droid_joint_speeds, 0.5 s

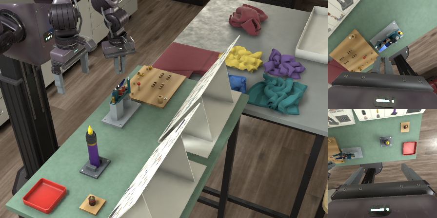R joints 164 36 -146 100 -84 51 128, 442 -289 328, 0 0 -100, 0 -100 0, 110. L joints 128 12 -111 104 -69 33 140, 419 1 181, -1 1 -100, -66 -75 0, 10. Torso joints 751. Base. Camera 1134 -1083 1047, -34 69 -63, 90 44 0

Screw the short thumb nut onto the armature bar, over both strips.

[0.00, -0.01, 0.00, 0.00, 0.00, 0.01, 0.00, 0.00, -0.15, -0.30, 0.05, -0.37, -0.08, -0.03, 0.63, 0.95, -0.002, 0.000, 0.000, 0.000]
